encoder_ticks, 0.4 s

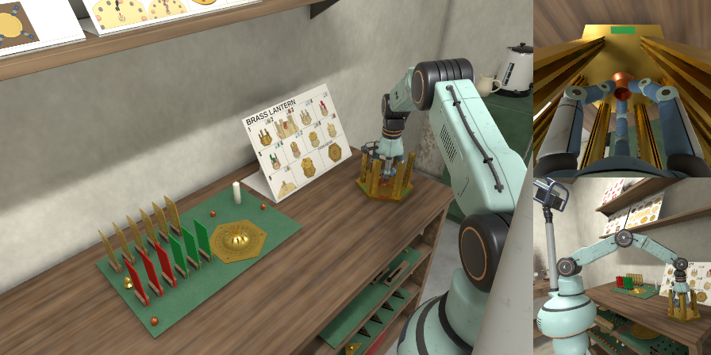R joints 45 61 63 4 53 10, 446 -461 856, -1 0 -100, 54 -84 -1, 22, tips 0 -18 146, 16 9 146, -18 10 146. Torso joints 312. Base. Camera -53 526 1587, 61 -55 -57, -69 -72 -5
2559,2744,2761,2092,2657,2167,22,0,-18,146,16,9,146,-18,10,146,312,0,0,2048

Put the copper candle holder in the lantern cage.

2559,2749,2760,2092,2652,2167,7,0,-2,138,-2,-3,134,2,-2,134,312,0,0,2048
